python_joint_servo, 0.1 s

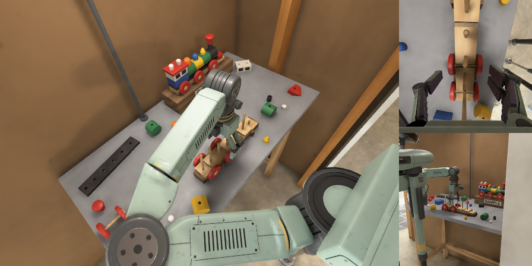R joints -58 102 70 133 68 96 10, 546 -63 83, 0 0 -100, -100 -3 0, 94. Torso joints 613. Base. Camera 303 227 667, 46 -38 -81, -72 -69 -9
arm.servo_j([-1.013, 1.788, 1.225, 2.315, 1.181, 1.672, 0.181])
arm.gripper.move(0.094)
torso.move(0.613)
base.move(0.000, 0.000, 0.000)

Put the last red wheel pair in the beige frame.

arm.servo_j([-1.117, 1.793, 1.178, 2.320, 1.142, 1.698, 0.145])
arm.gripper.move(0.100)
